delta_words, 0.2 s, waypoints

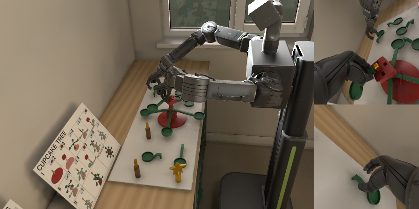R -89 921 1502, 0 100 0, -98 0 20, 36, tips 13 15 104, 20 64 105, 6 63 105, -8 34 55, -18 33 50. L -22 822 1236, -7 100 -3, 59 2 -81, 7, tips 13 -27 105, 20 -46 106, 6 -47 106, -8 -36 47, -18 -35 42. Base. Camera 991, -4 57 82, 100 8 0

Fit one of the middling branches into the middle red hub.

R right 0 close 1t500499500i500500500m500499500r500500499l500500500 L down 5 tipaway 0 close 7t503483495i498509496m499507496r500500500l500500500 B500500500
